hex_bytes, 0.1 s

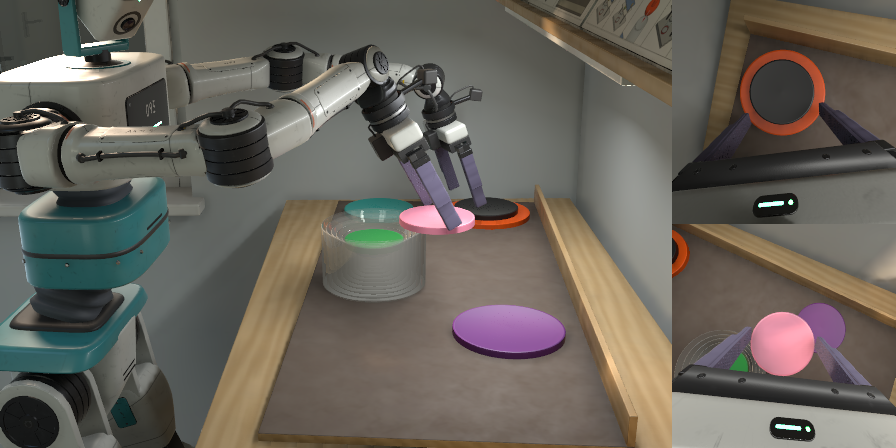R 156 420 1323, 46 88 8, 19 0 -98, 119. L 267 530 1785, 33 94 9, 28 0 -96, 128. Base. Camera 603, -1 32 95, 100 2 0

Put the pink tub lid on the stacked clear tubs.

78D70C7C08247FF7B81D7800800800800800800006800800800
